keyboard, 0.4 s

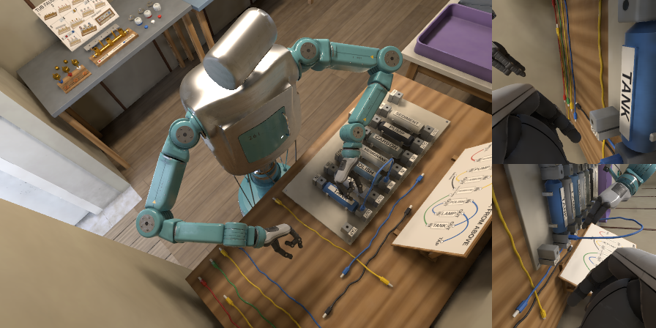R -34 963 185, 48 71 -52, 73 0 68, 18, tips 15 24 124, 15 71 126, 7 44 74. L 198 1024 387, 44 63 -64, 82 2 58, 17, tips 15 -24 125, 15 -70 125, 6 -43 73. Base. Camera 1147, -18 87 47, 98 20 0

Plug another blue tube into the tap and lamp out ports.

L> a9 r35 w36 x1
